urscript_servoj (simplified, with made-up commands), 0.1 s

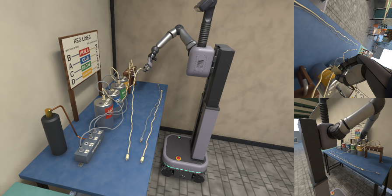R joints 139 44 26 119 -30 -17 -125, 484 -84 260, 71 13 -69, -46 83 -31, 9, tips 12 27 104, 20 49 105, 5 47 105, -8 36 46. Torso joints 810. Base. Camera 226 1251 726, 14 -86 -48, -98 -19 5
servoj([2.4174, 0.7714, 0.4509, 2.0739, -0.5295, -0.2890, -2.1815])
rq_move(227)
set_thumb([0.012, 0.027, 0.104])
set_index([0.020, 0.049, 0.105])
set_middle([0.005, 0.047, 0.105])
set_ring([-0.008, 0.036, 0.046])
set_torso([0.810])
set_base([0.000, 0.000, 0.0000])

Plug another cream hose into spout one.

servoj([2.4630, 0.8426, 0.4195, 2.0927, -0.5205, -0.0364, -2.1326])
rq_move(255)
set_thumb([0.014, 0.044, 0.099])
set_index([0.019, 0.041, 0.102])
set_middle([0.005, 0.039, 0.101])
